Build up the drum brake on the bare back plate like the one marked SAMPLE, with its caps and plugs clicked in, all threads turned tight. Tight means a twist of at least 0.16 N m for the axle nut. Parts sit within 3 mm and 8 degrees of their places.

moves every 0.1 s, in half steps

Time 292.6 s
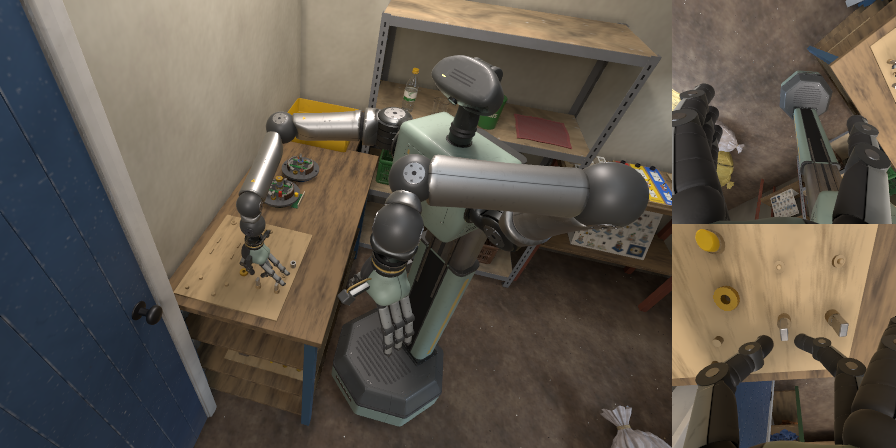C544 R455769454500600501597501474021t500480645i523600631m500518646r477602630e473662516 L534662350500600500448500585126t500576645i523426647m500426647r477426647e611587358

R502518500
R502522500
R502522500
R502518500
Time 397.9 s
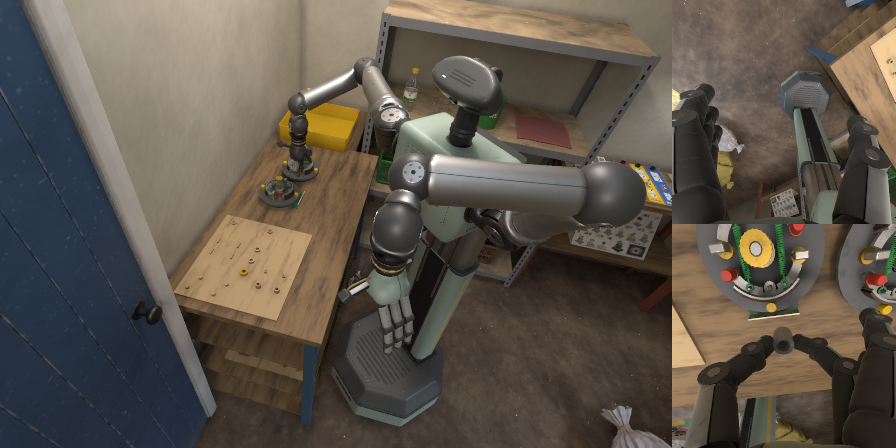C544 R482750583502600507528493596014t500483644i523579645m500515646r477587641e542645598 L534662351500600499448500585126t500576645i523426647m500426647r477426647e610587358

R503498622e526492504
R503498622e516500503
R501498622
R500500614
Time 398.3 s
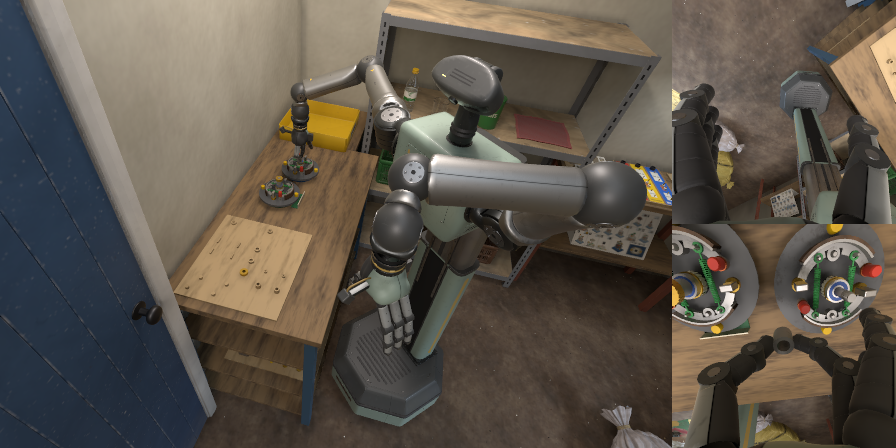C544 R482750607502600507528493596014t500483644i523579645m500515646r477587641e546644598 L534662351500600500448500585126t500576645i523426647m500426647r477426647e610587357

R500502604
R502508586
R503512564e469490492
R503512540e473486492
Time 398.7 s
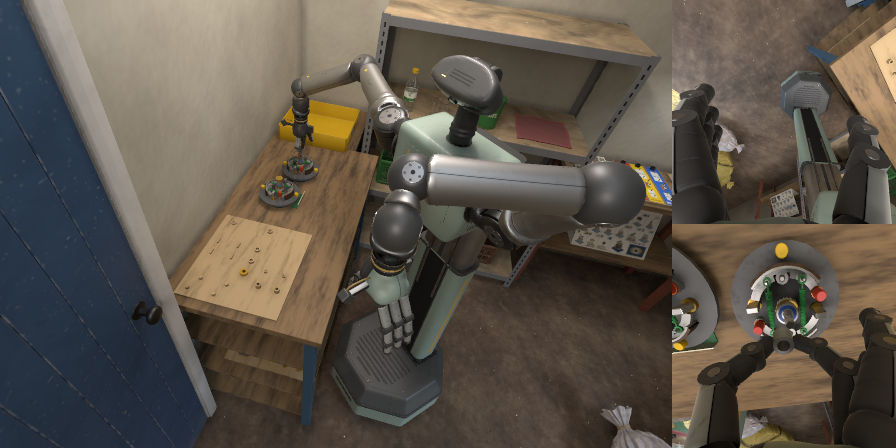C544 R481752628502600507528493596014t500483644i523579645m500515646r477587641e540643597 L534662351500600499448501585126t500576645i523426647m500426647r477426647e610587357

R503508520e484494495
R503504508e490494497
Re492492497
hold
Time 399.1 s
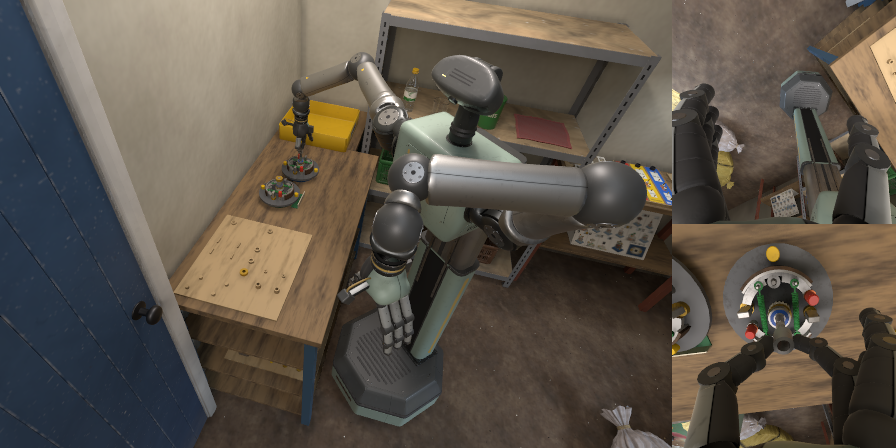C544 R481753630502600507528492596014t500483644i523579645m500515646r477587641e537641596 L534662351500600500448500585126t500576645i523426647m500426647r477426647e610587357

hold
hold
R504498500
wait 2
R504496498
hold
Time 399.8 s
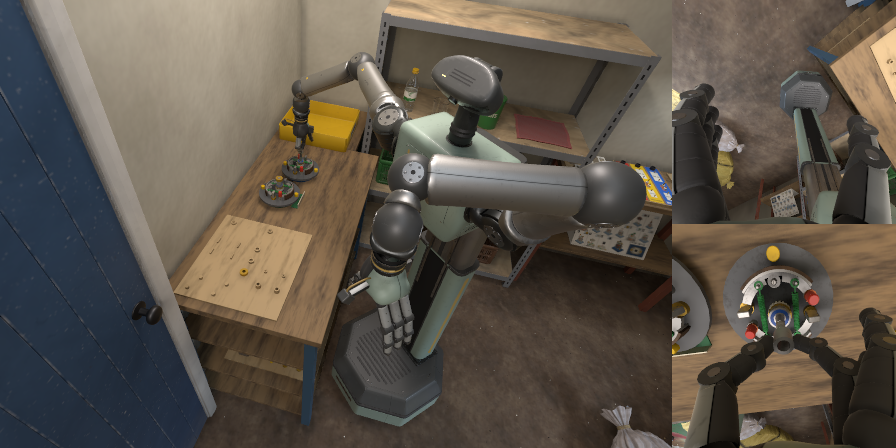C544 R482753630502600507528492596014t500483644i523579645m500515646r477587641e538641596 L534662351500600499448501585126t500576645i523426647m500426647r477426647e610587357

R504498498
hold
hold
R502502500
R500504500
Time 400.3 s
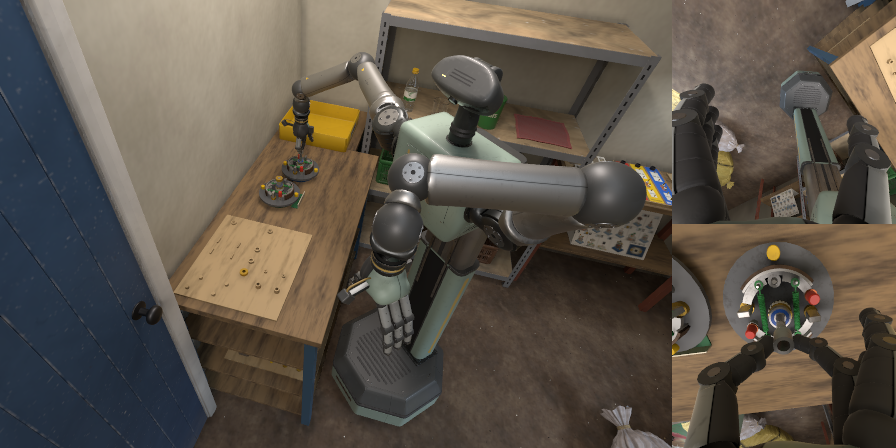C544 R482754629502600507528492596014t500483644i523579645m500515646r477587641e537641596 L534662351500600499448500585126t500576645i523426647m500426647r477426647e610587357

R500506498
R500506498502500502500
R500504500
R502502500
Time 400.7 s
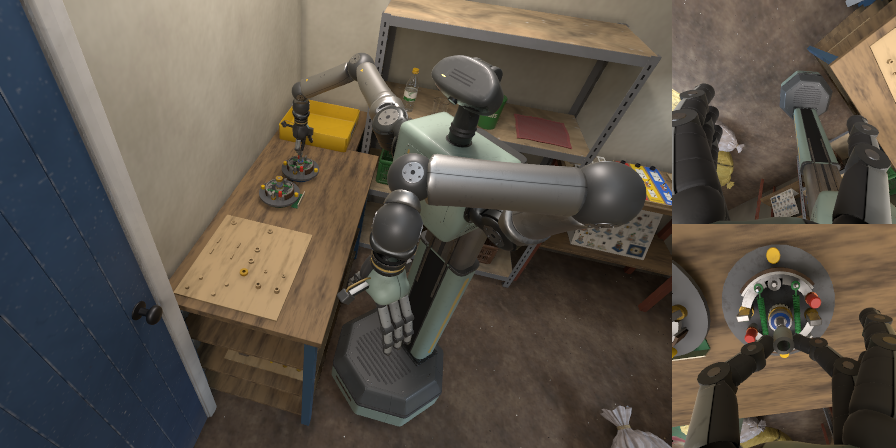C544 R481755629501600508528492596014t500483644i523579645m500515646r477587641e537641596 L534662351500600499448501585126t500576645i523426647m500426647r477426647e610587357

R504504498
hold
R502500500
hold
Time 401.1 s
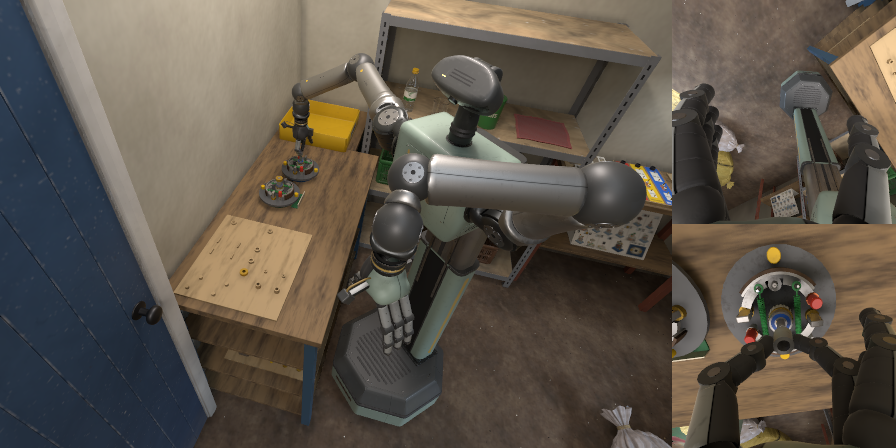C544 R481756629501600508528492596014t500483644i523579645m500515646r477587641e537642596 L534662351500600499448501585126t500576645i523426647m500426647r477426647e610587357

hold
hold
R504502500
R504506500
R502514498
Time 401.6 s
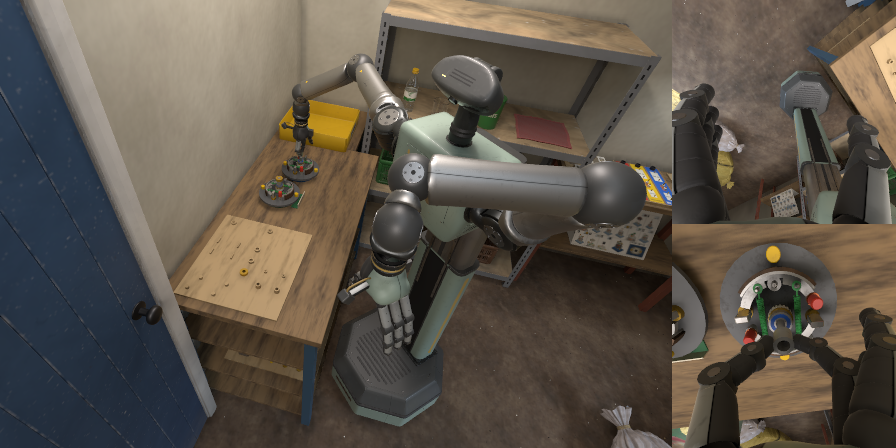C544 R481757629501600508528492596014t500483644i523579645m500515646r477587641e536642596 L534662351500600499448500585126t500576645i523426647m500426647r477426647e610587357

R502520500
R502524500
R502522498
R504516500
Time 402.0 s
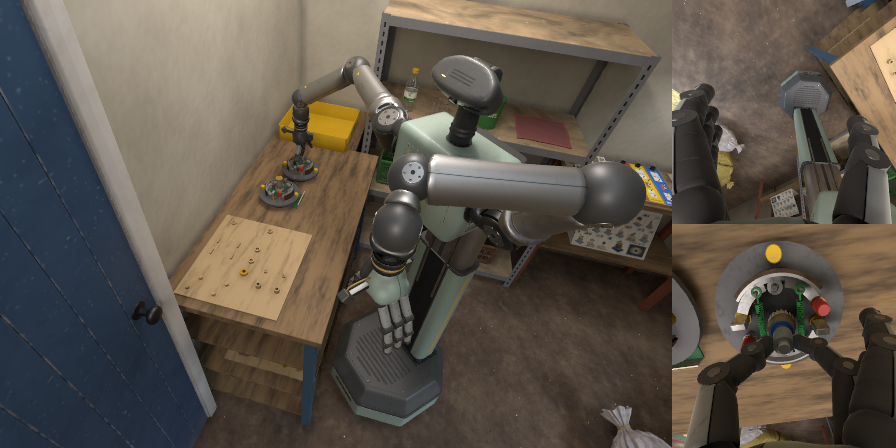C544 R481763629502600508528492596014t500483644i523579645m500515646r477587641e534644596 L534662351500600499448501585126t500576645i523426647m500426647r477426647e610587357

R502510500
R504506500
R504502500t500506498m500491497r500501499
R502500500t500502499m500497499r500501500
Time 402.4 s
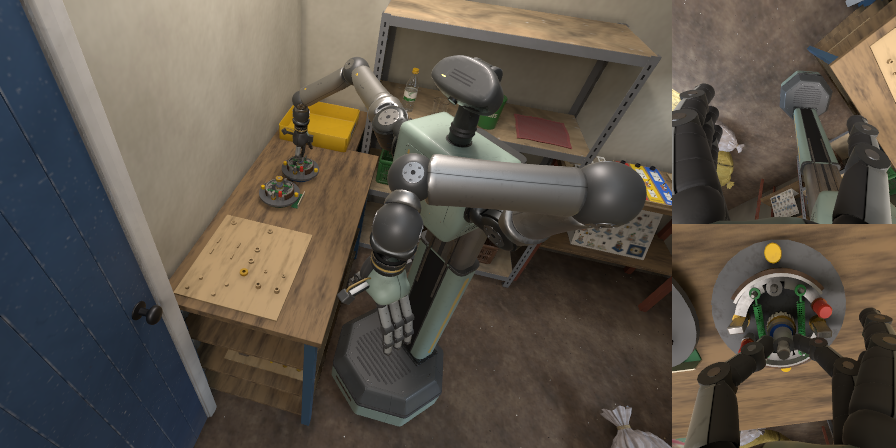C544 R481764630501600508528492596015t500482644i523579645m500515646r477586642e533645595 L534662351500600499448500585126t500576645i523426647m500426647r477426647e610587357

Rt500499500m500501500
Rr500501499
Rt500499500m500501500
Rt500499500
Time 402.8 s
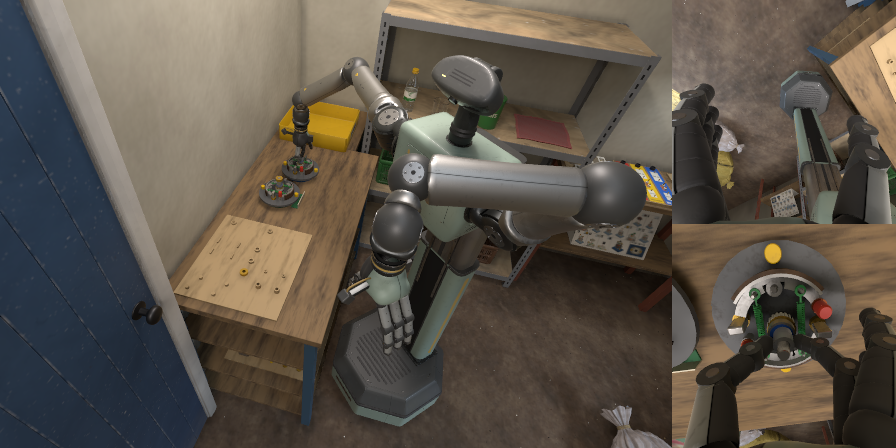C544 R481764630501600508528492596018t500481645i523579645m500517646r477587641e533645595 L534662351500600499448500585126t500576645i523426647m500426647r477426647e610587357

Rt500497500m500503500
Rt500496500m500503500
hold
Rt500498500i500511494m500503500r500506496
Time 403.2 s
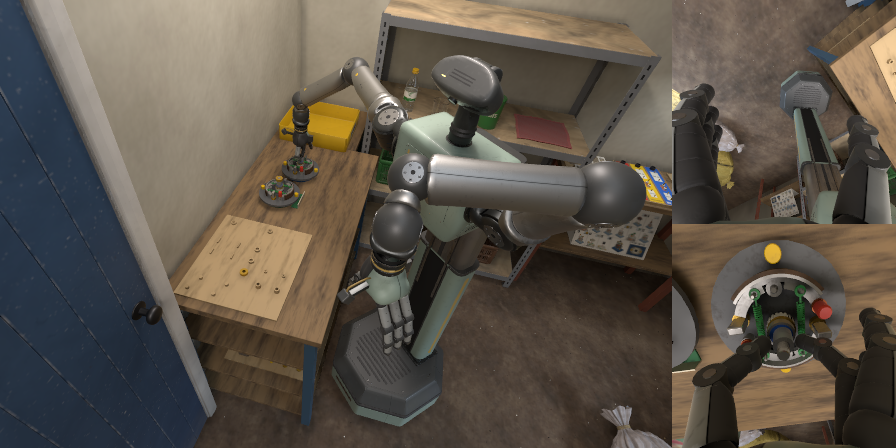C544 R481764630501600508528492596024t500477645i523579645m500519646r477587641e533645595 L534662351500600499448501585126t500576645i523426647m500426647r477426647e610587357

Ri500516490r500511492
Ri500517489r500512491
Ri500513491r500510492
Ri500510493r500507494
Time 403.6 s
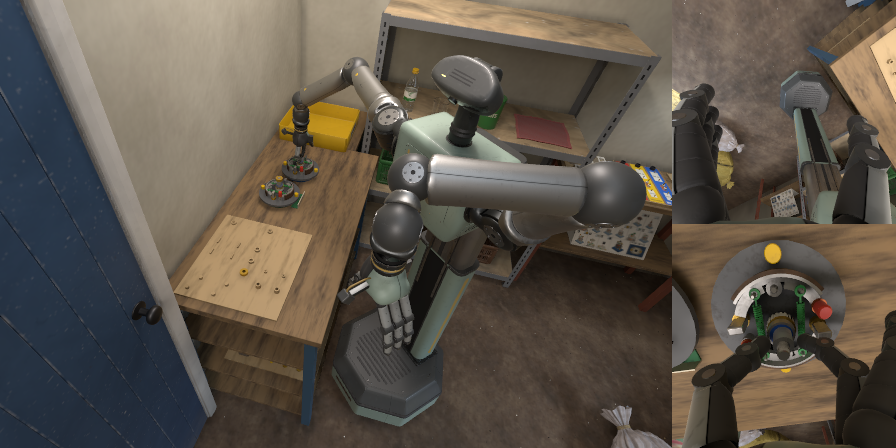C544 R481764630501600508528492596026t500477645i523597634m500521646r477599632e533645595 L534662351500600499448501585126t500576645i523426647m500426647r477426647e610587357

Ri500506495
Ri500503497
Ri500502498
R502498498i500503498
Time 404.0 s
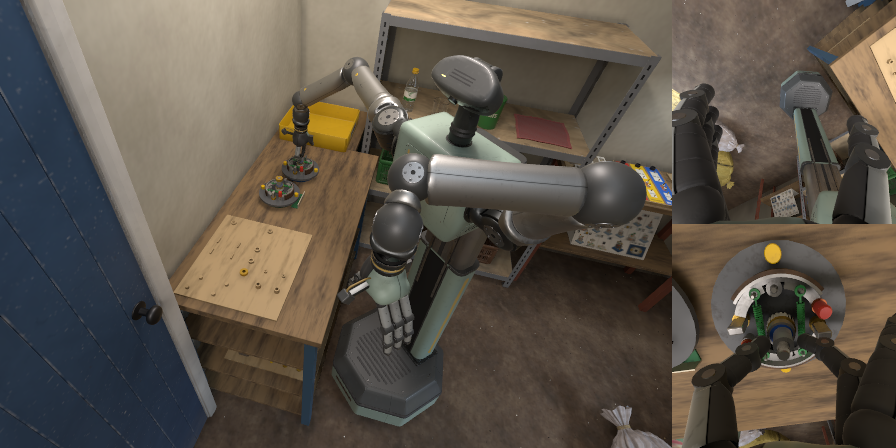C544 R481764630501600508528492596026t500477645i523599632m500521646r477602629e533645595 L534662351500600499448501585126t500576645i523426647m500426647r477426647e610587357

Ri500503498
Ri500503497r500501500
hold
Ri500502498
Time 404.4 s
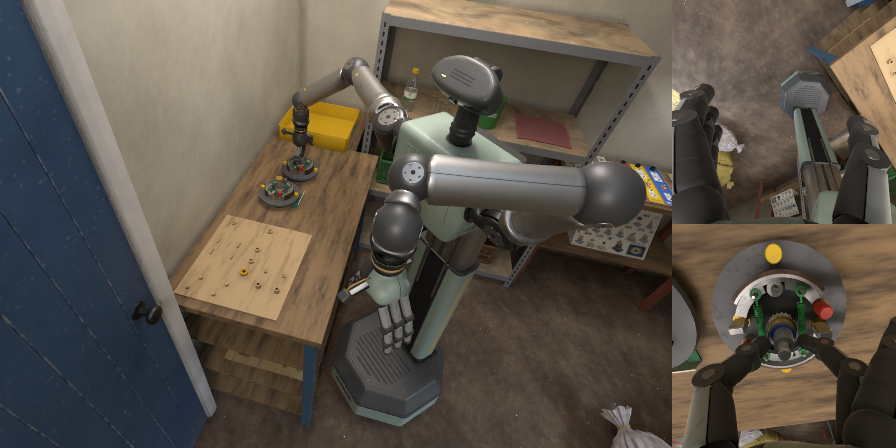C544 R481764629501600508528492596026t500477645i523600631m500521646r477603628e533645595 L534662351500600499448501585126t500576645i523426647m500426647r477426647e610587357

hold
R502494500r500501499
R502488500
R502476498t500496500i500503497m500504500
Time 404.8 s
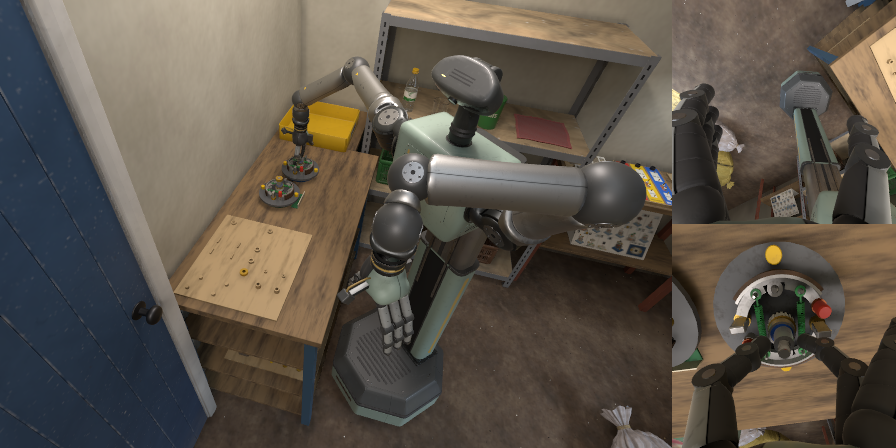C544 R481763629501600508528492596026t500477645i523601631m500521646r477601631e533645595 L534662351500600499448501585126t500576645i523426647m500426647r477426647e610587357

R502460496t500494500m500506500
R501448490m500506500e522484504
R498444478498500500500
R491454457
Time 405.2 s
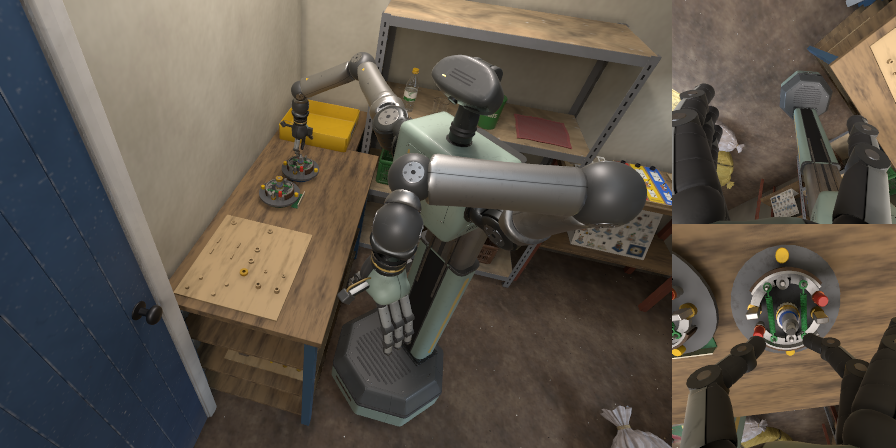C544 R480752626501600508528492596038t500472645i523601631m500527647r477601631e538641596 L534662351500600499448501585126t500576645i523426647m500426647r477426647e610587357

R485470433
R480482411500498500500
R475492398
R474498388498498500500e486516499
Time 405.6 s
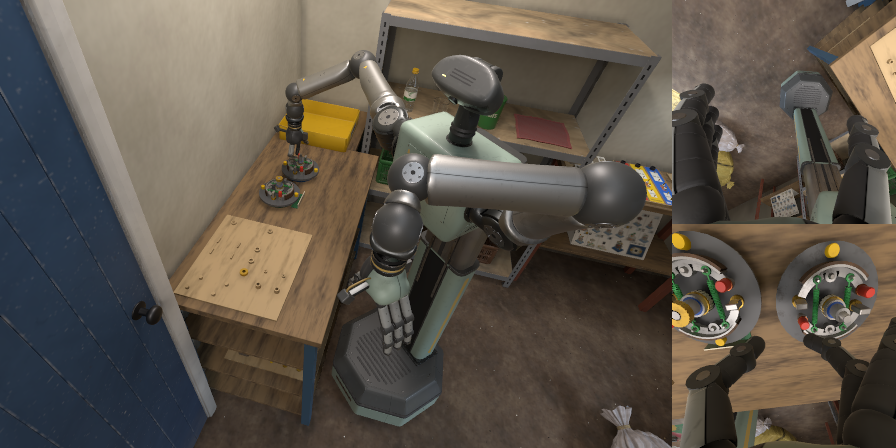C544 R475750605501600508527492596038t500471645i523601631m500528647r477601631e538639596 L534662351500600499448501585126t500576645i523426647m500426647r477426647e610587357

R474500384498498500500
R474498384498496500500
R471498382498496500500
R471498382498496500500
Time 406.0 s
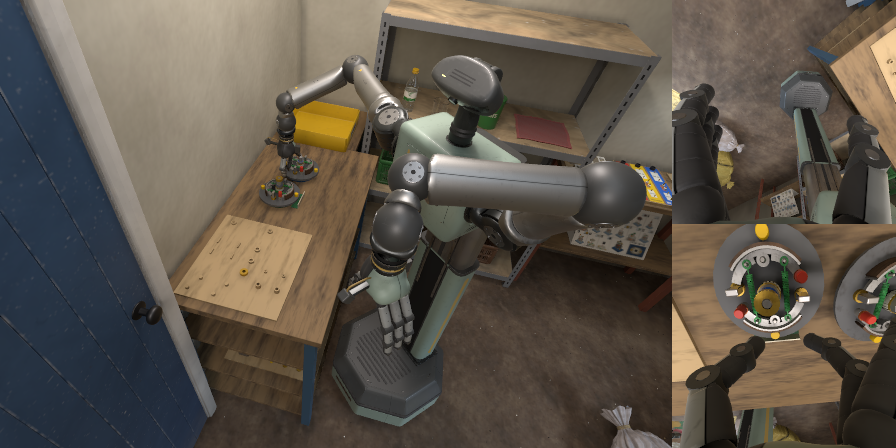C544 R469750583500600507525494597038t500471645i523601631m500528647r477601631e532643595 L534662351500600499448501585126t500576645i523426647m500426647r477426647e610587358

R472498384498496500500
R473498382498494500500
R474498384498494500500
R474498384498494500500
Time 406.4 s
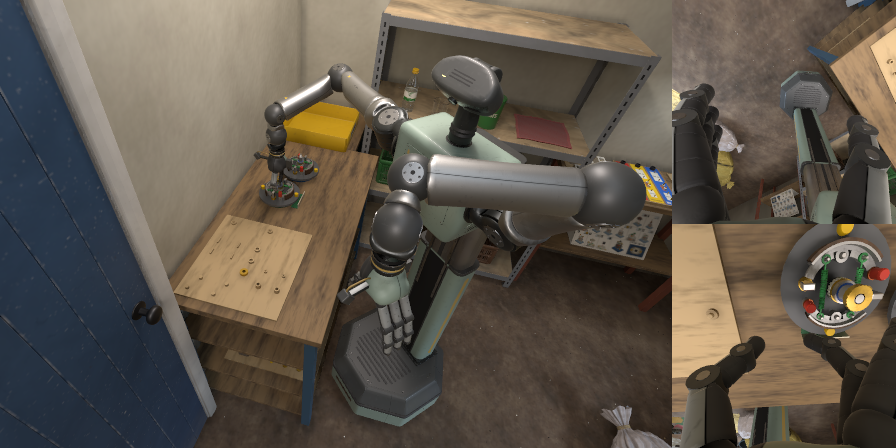C544 R461750553500600505521495598038t500471645i523601631m500528647r477601631e519650590 L534662351500600499448501585126t500576645i523426647m500426647r477426647e610587358

R474498384498494500500
R471498382498494500500
R472498384498496500500
R472500384498496500500
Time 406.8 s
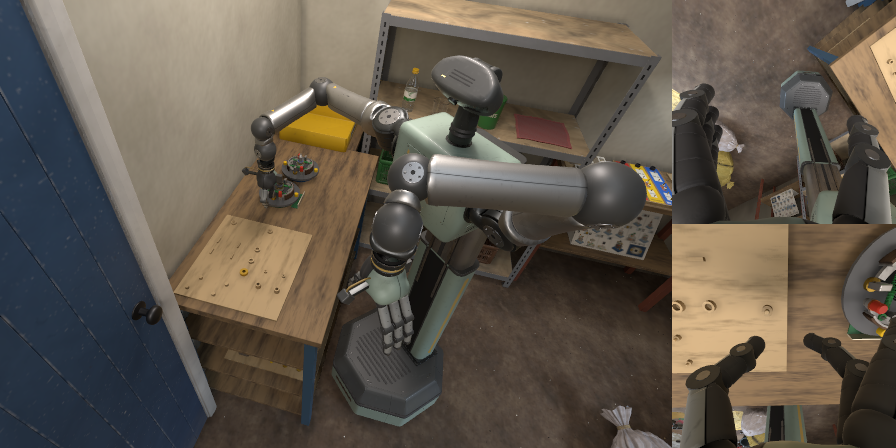C544 R455751527500600503517497598038t500471645i523601631m500528647r477601631e503659579 L534662351500600499448501585126t500576645i523426647m500426647r477426647e610587358

R474502384498494500500e426528425
R474510384498496500500e428514417
R474520384498496500500e431502411
R475538381e433492399
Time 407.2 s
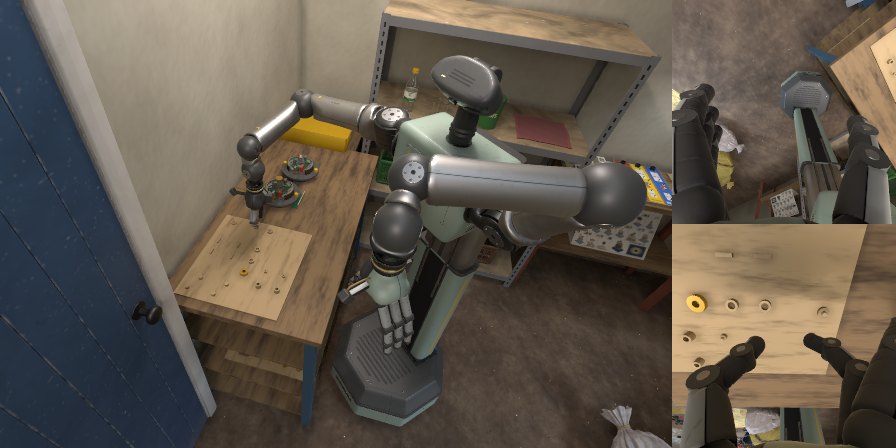C544 R449755501501600502514498599038t500471645i523601631m500528647r477601631e488663561 L534662351500600499448501585126t500576645i523426647m500426647r477426647e610587357

R474550384500498500500e435496384
R472558390500498500500e450514385
R474564396
R482560411498498502500
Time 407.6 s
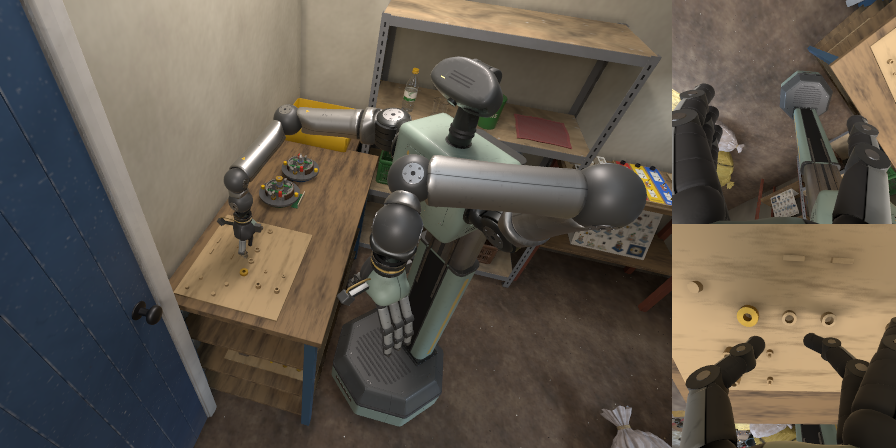C544 R442769477501600502512498599038t500471645i523601631m500528647r477601631e476665536 L534662350500600499448501585126t500576645i523426647m500426647r477426647e610588358

R487552429
R491536453
R496520474
R499508490
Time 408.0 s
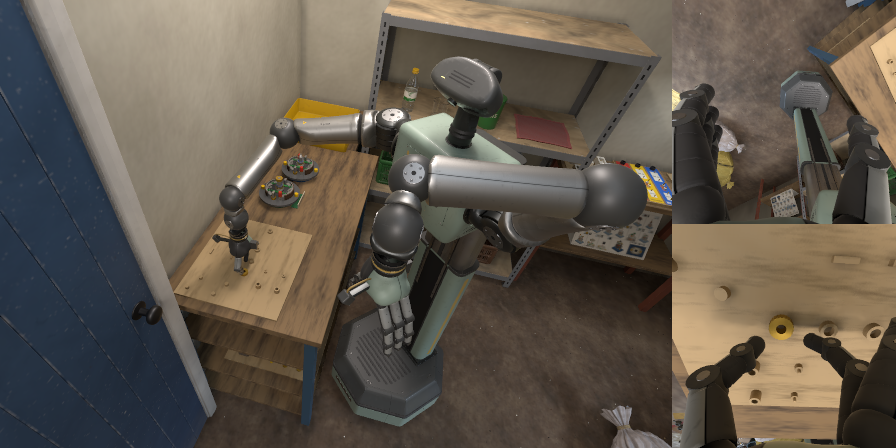C544 R440776467500600502512498599038t500471645i523601631m500528647r477601631e475671523 L534662350500600500448500585126t500576645i523426647m500426647r477426647e611587358

R502502498
R502500500
hold
hold
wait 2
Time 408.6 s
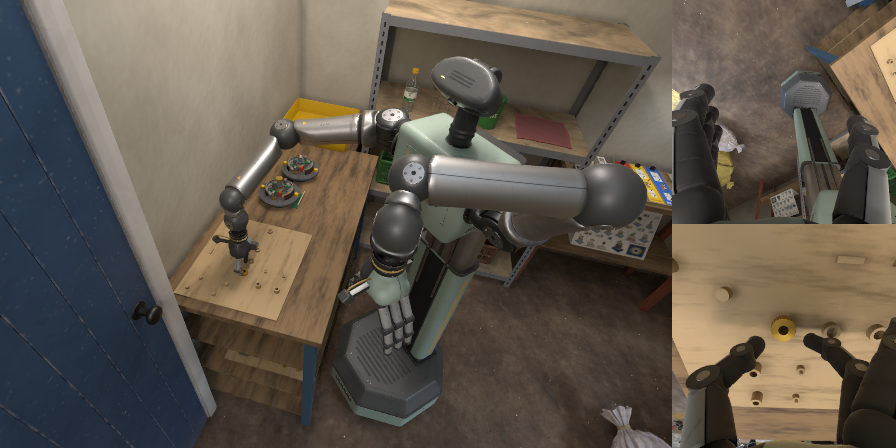C544 R440776467500600502512498599038t500471645i523601631m500528647r477601631e475671523 L534662350500600500448500585126t500576645i523426647m500426647r477426647e611587358

hold
R502498504
hold
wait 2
R502504500
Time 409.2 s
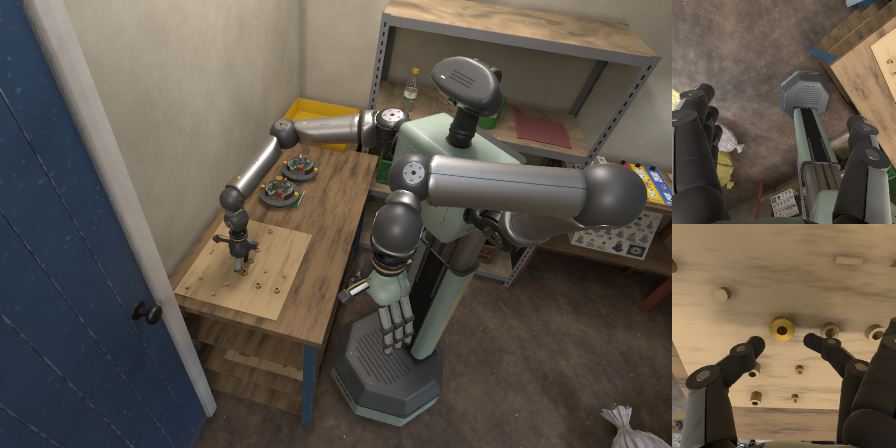C544 R440776468500600502512498599038t500471645i523601631m500528647r477601631e475671523 L534662350500600500448500585126t500576645i523426647m500426647r477426647e611587358

R502512498
R502518498
R500520500
R502520500
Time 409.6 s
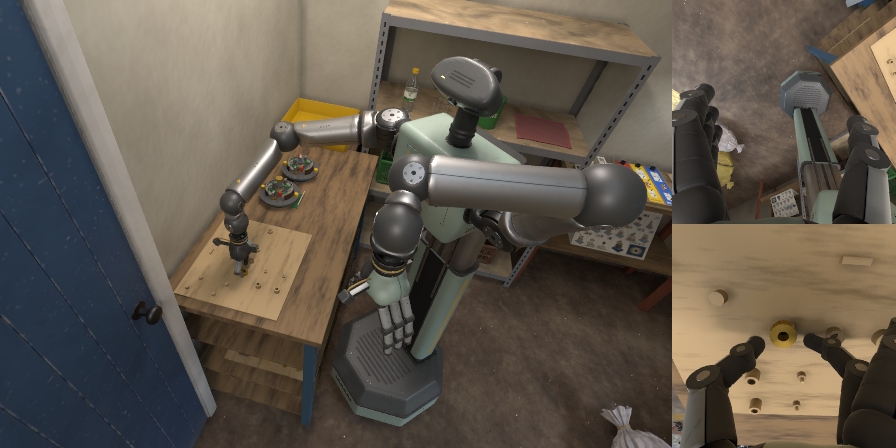C544 R440780467500600502512498599038t500471645i523601631m500528647r477601631e475673521 L534662350500600500448500585126t500576645i523426647m500426647r477426647e611587358

R504518500
R502512502
R500506502
hold
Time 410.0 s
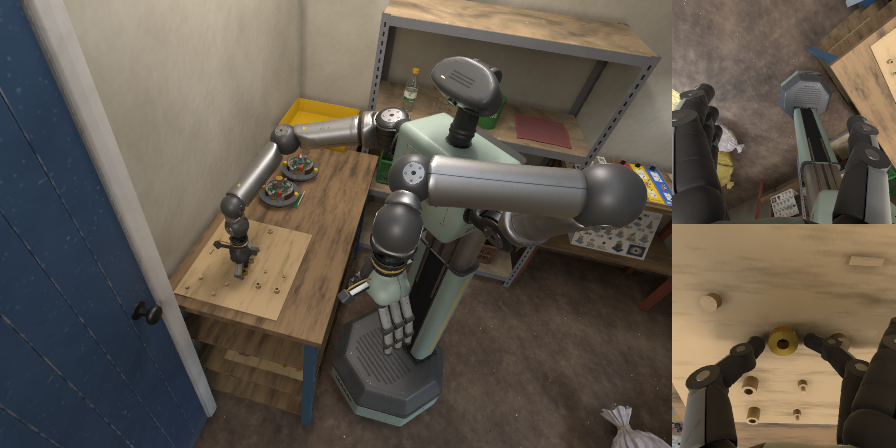C544 R440784467500600502512498599038t500471645i523601631m500528647r477601631e475675520 L534662350500600500448500585126t500576645i523426647m500426647r477426647e611587358

hold
Rt500501500i500502498m500498500
Rt500505500m500495500
Rt500508500m500492500
Rt500511500m500489500
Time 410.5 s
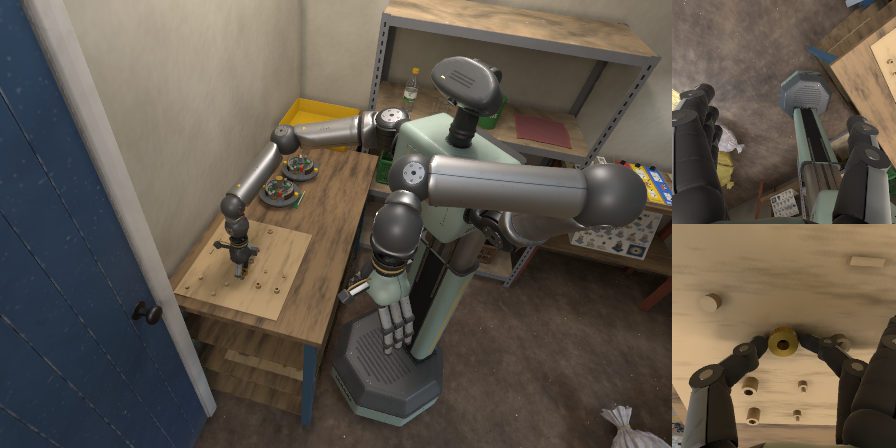C544 R440784467500600502512498599029t500476645i523600632m500522647r477601631e475675520 L534662350500600500448500585126t500576645i523426647m500426647r477426647e611587358

Rt500503500i500502498m500496499r500501499
Rt500505498i500500499m500491497r500499501
Rt500508497i500497503m500486495r500495504
Ri500494504m500486495r500493506
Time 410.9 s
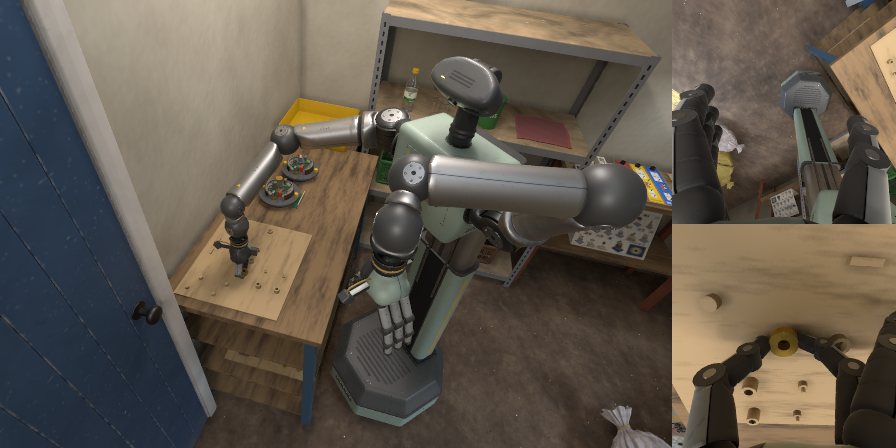C544 R440784467500600502512498599023t500478645i523597634m500519646r477598633e475675520 L534662350500600500448500585126t500576645i523426647m500426647r477426647e611587358

Rt500510497i500494504m500486495r500492506
Ri500494504r500494505
Ri500493504r500494504
Ri500493504r500494504
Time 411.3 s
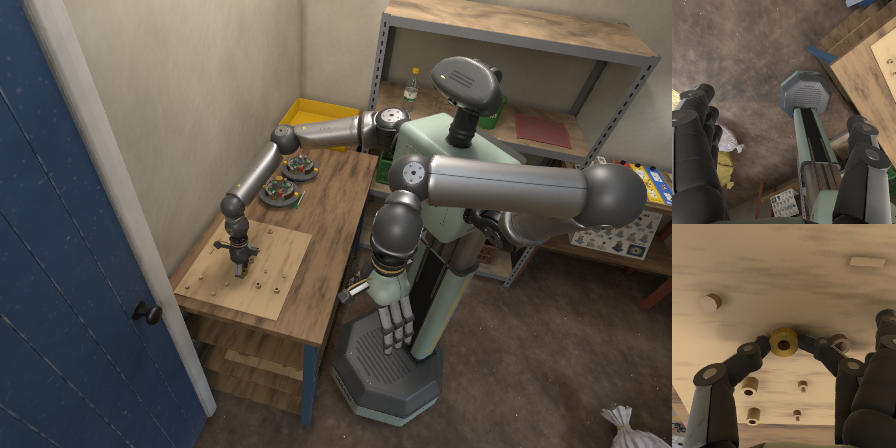C544 R440784467500600502512498599023t500479645i523590639m500519646r477591638e475675520 L534662350500600500448500585126t500576645i523426647m500426647r477426647e611587358

Ri500493504
Ri500493504r500496503
R502492500i500493504r500497502
R504482502
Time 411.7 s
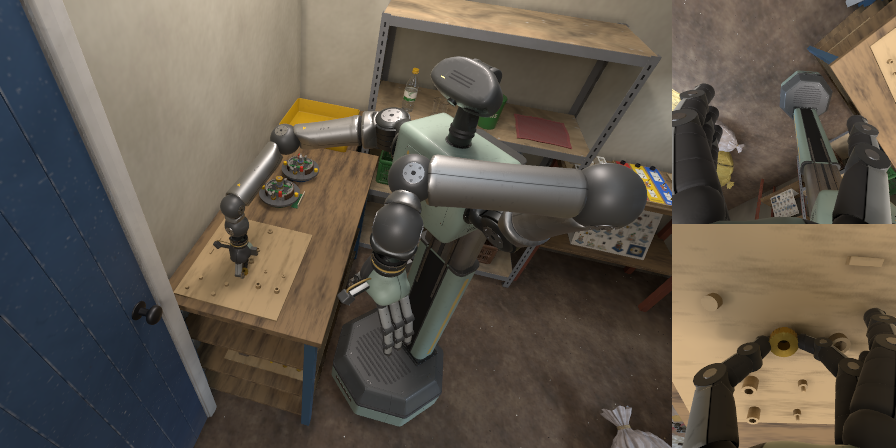C544 R440783467500600502512498599023t500479645i523581644m500519646r477586642e475675520 L534662350500600500448500585126t500576645i523426647m500426647r477426647e611587358

R504464506r500501499
R505446514
R510428533i500499500r500501499
R516416555r500498501
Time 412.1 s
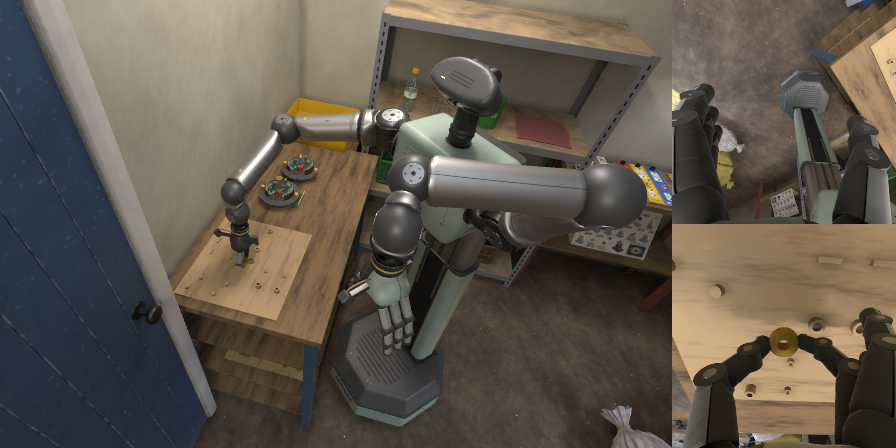C544 R441772471500600502512499599023t500479645i523579645m500519646r477587641e475669528 L534662350500600500448500585126t500576645i523426647m500426647r477426647e611587358

R522414579
R527418600i500499500r500496502e525444596
R532436612e535450600
R535456618
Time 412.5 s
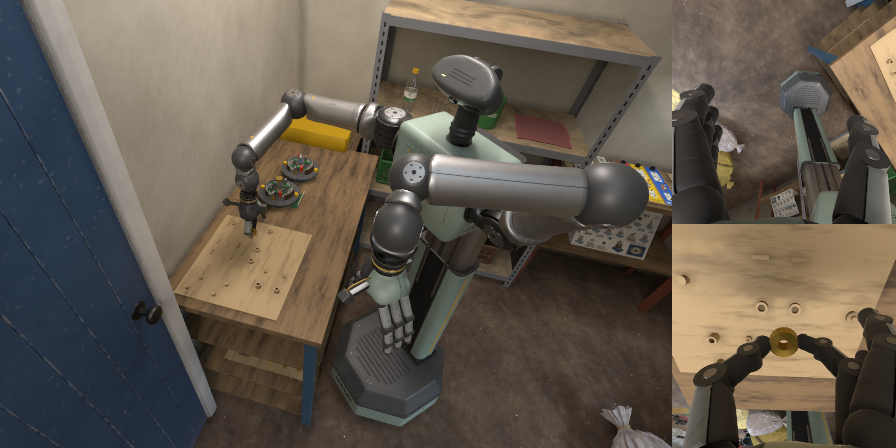C544 R447754495499600501512499599023t500479645i523577645m500519646r477583643e481658550 L534662351500600500448500585126t500576645i523426647m500426647r477426647e611587357

R535476622500502498500r500497501
R531486622
R533494620
R535496622r500497501
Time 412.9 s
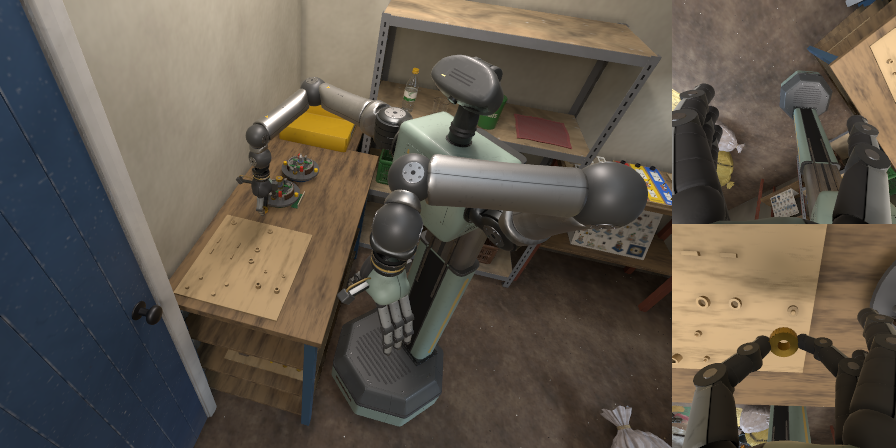C544 R452752519500600501513499599023t500479645i523577645m500519646r477580644e496656572 L534662351500600500448500585126t500576645i523426647m500426647r477426647e610587357

R535498620500502500500
R535498622
R533498620502502500500
R533498622
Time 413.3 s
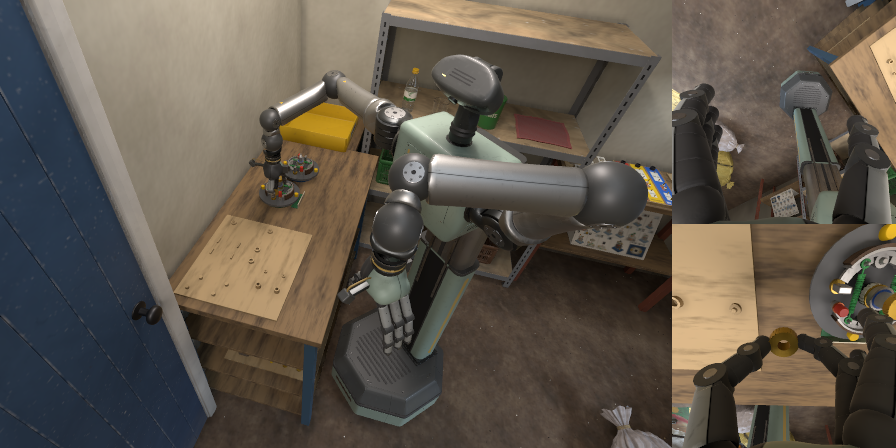C544 R460752549500600502514498599023t500479645i523577645m500519646r477578645e514655587 L534662351500600500448500585126t500576645i523426647m500426647r477426647e610587357

R533498620502502500500e575500537
R535498618e568490531 Le494502502
R535498620500502500500e562472524
R535496622e551462516
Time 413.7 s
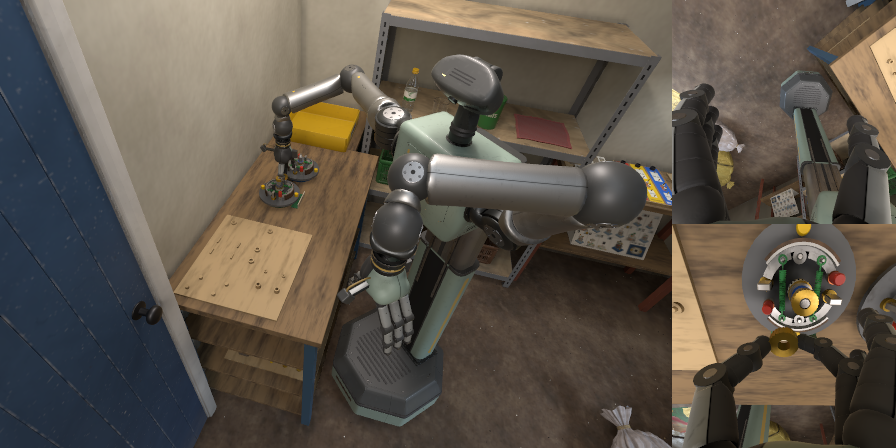C544 R467751577501600502515498599023t500479645i523577645m500519646r477578645e530652595 L534662351500600499448501585126t500576645i523426647m500426647r477426647e610587357

R533496620502502500500e545472513
R533498620502502500500
R533498622
R535498620e518478503
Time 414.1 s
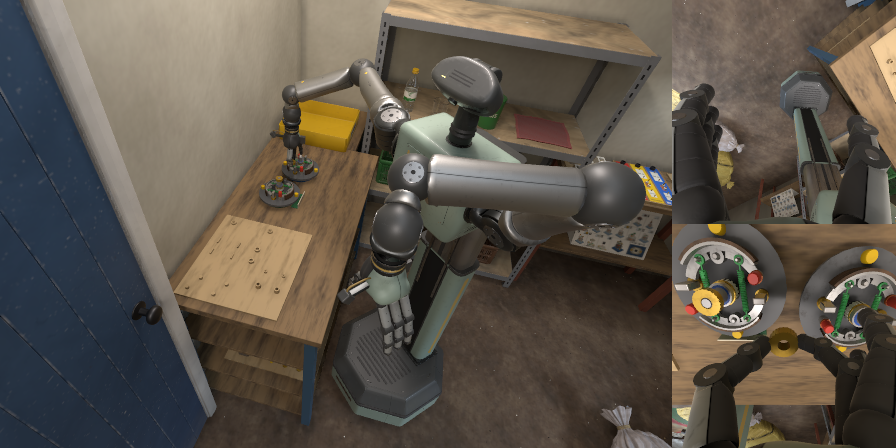C544 R474751604501600502516498599023t500479645i523577645m500519646r477578645e539647597 L534662351500600499448501585126t500576645i523426647m500426647r477426647e610588358

R534500614500502500500e506478500
R532502606e494480496
R524508584e483482493
R521512565e475486492
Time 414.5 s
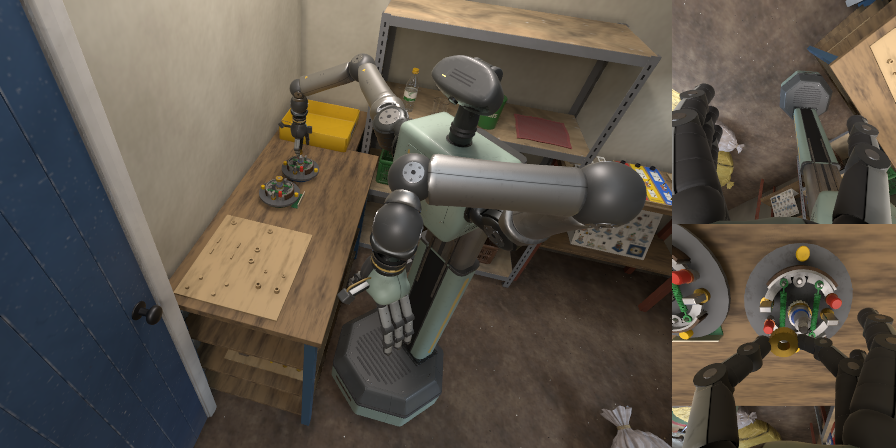C544 R480752625502600502517498599023t500479645i523577645m500519646r477578645e538642597 L534662351500600500448500585126t500576645i523426647m500426647r477426647e610587357

R513510539e479492493
R509508519e486494495
R507504508e490496497
Re490494497
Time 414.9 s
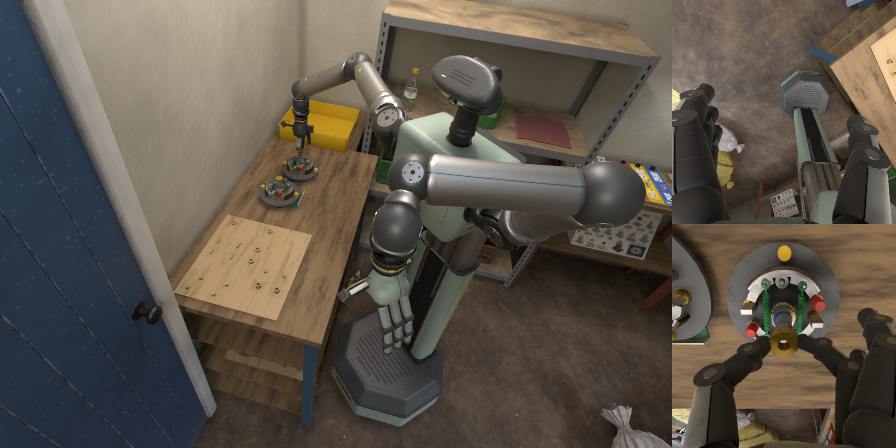C544 R481754630502600502517498599023t500479645i523577645m500519646r477578645e535640595 L534662351500600499448501585126t500576645i523426647m500426647r477426647e610587357

hold
hold
hold
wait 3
R504498498
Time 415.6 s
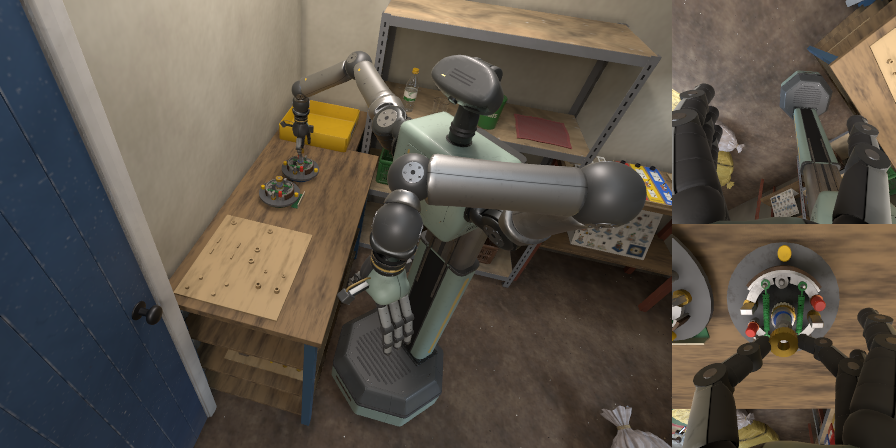C544 R481754629502600502517497599023t500479645i523577645m500519646r477578645e534640595 L534662351500600499448501585126t500576645i523426647m500426647r477426647e610587357

hold
hold
hold
R502500500
R500502500
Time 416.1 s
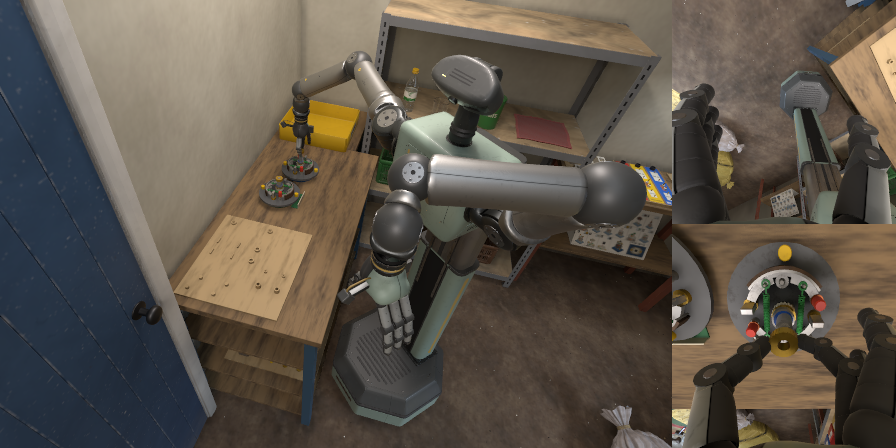C544 R481755629502600502517497599023t500479645i523577645m500519646r477578645e535640595 L534662351500600499448501585126t500576645i523426647m500426647r477426647e610587357

R500504500e492498497
R502504498e488494495
R504504498e488494495
R504504500e490500497
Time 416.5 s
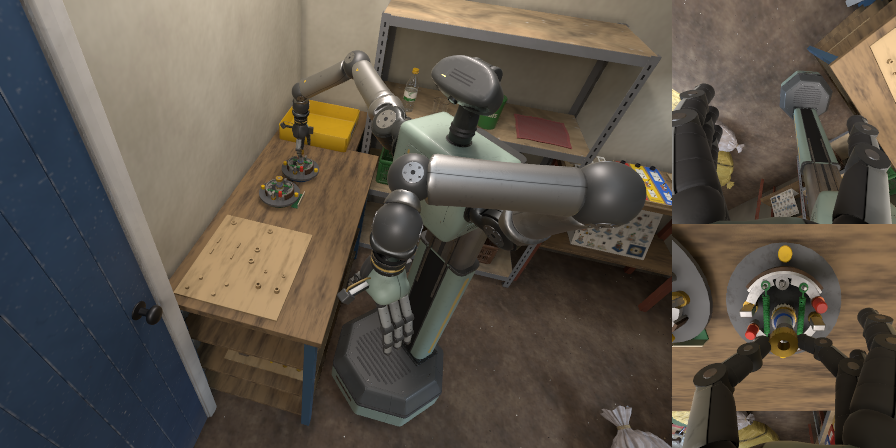C544 R481756629502600502517497599023t500479645i523577645m500519646r477578645e533639594 L534662351500600499448501585126t500576645i523426647m500426647r477426647e610587357

R502504500e492498497
R502502500e492498497
hold
hold
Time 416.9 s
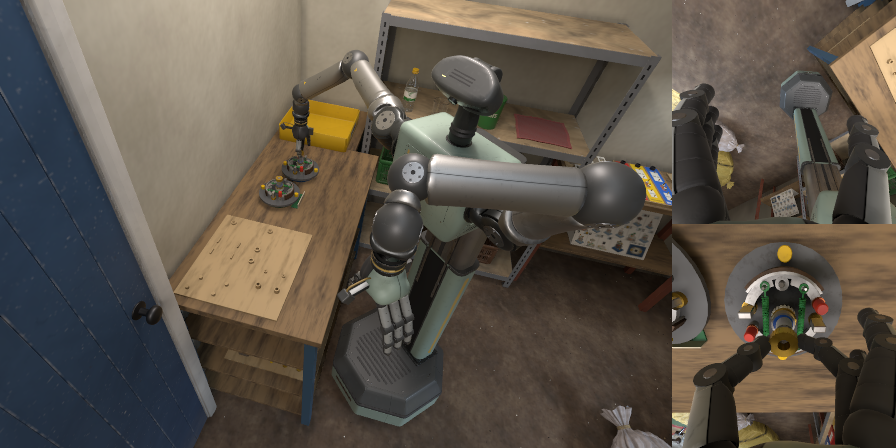C544 R481757629502600502517497599023t500479645i523577645m500519646r477578645e531638594 L534662351500600499448501585126t500576645i523426647m500426647r477426647e610588357

hold
R504500500t500511496i500501500m500484495
R502502500t500513495m500481493e492498497
R502502498t500514495e486496495
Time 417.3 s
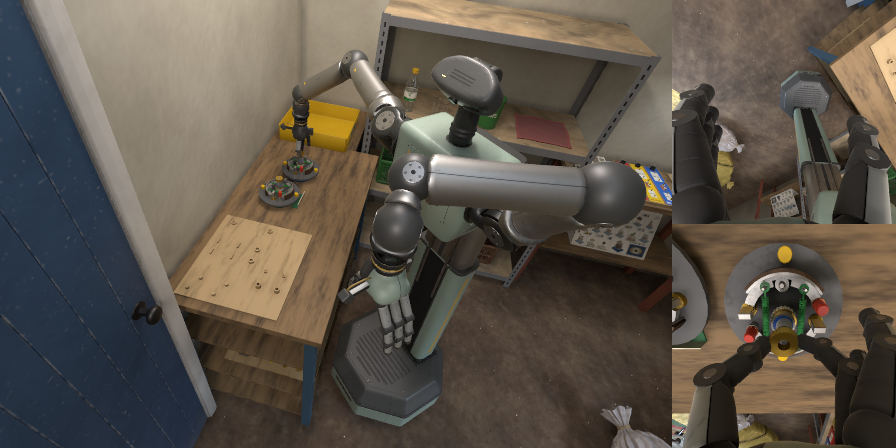C544 R480758629501600502517497599022t500479644i523578645m500519646r477578645e531638594 L534662351500600499448501585126t500576645i523426647m500426647r477426647e610587357

R504502498500508500500m500480492
R502500500500550500500i500499500
R502498500500594500500
R502496500500612500500
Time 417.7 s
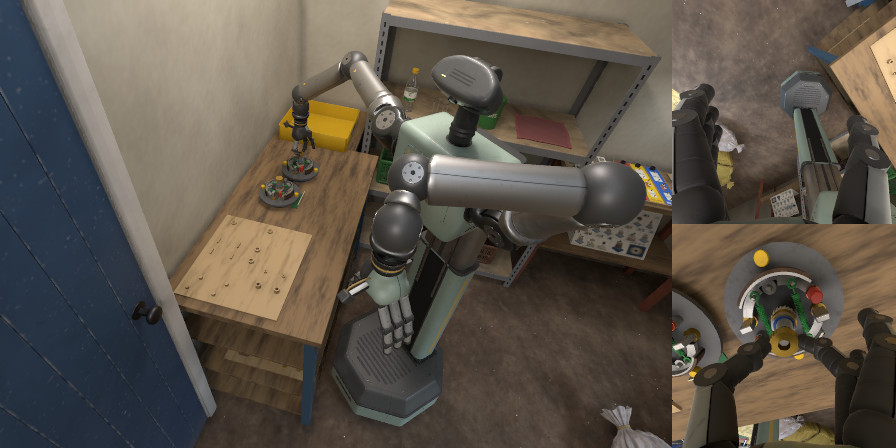C544 R481758629502600502560497580022t500479644i523577645m500519646r477578645e531639594 L534662351500600500448500585126t500576645i523426647m500426647r477426647e610587357

R502496502500616502500e515524509
R502498502500616502500
R502496500500616500500
R502496500500616500500
